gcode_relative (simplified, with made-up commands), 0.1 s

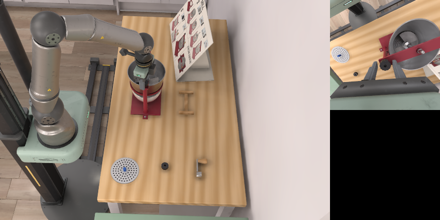R 391 180 223, 0 0 -100, 30 95 -1, 42. Base. Camera 464 -736 1350, 1 57 -82, 100 2 3

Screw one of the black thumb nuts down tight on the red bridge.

G91 G1 X0.0 Y0.0 Z0.0 A0.2 B0.1 C2.9 S42.1
